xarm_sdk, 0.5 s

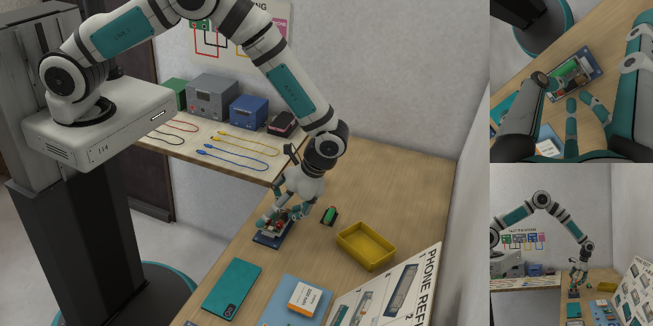R 521 197 74, -34 -2 -94, 94 7 -34, 27, tips 0 -22 146, 110 -36 132, 13 17 146, -13 17 146, -110 -36 132. Base. Camera 840 -528 781, -43 69 -59, 85 53 0
arm.set_servo_cartesian([521.4, 197.2, 73.5, -160.2, -0.1, 94.5])
arm.set_gripper_position(147)
arm.move_thumb(0.0, -22.1, 146.0)
arm.move_index(110.3, -35.6, 131.5)
arm.move_middle(12.5, 17.3, 145.7)
arm.move_ring(-12.7, 17.2, 145.8)
arm.move_little(-110.3, -35.6, 131.5)
base.move(0.0, 0.0, 0.0)

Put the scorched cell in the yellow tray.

arm.set_servo_cartesian([520.8, 193.0, 58.6, -159.6, 0.1, 94.5])
arm.set_gripper_position(157)
arm.move_thumb(0.0, -22.1, 147.0)
arm.move_index(113.7, -36.6, 128.2)
arm.move_middle(13.5, 18.3, 146.7)
arm.move_ring(-12.7, 18.2, 146.8)
arm.move_little(-113.7, -36.6, 128.2)
base.move(0.1, -0.1, 0.0)
